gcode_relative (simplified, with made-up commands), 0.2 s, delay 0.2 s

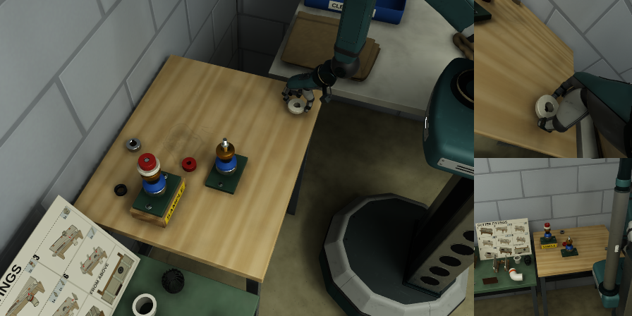R 493 -46 22, 0 1 -100, 99 -16 0, 31, tips 15 14 124, 15 76 125, 7 44 67. Camera 299 850 1031, 23 -52 -82, -92 -39 -2

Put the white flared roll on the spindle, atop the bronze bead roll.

G91 G1 X5.7 Y16.0 Z29.3 A0.0 B0.0 C2.3 S16.2
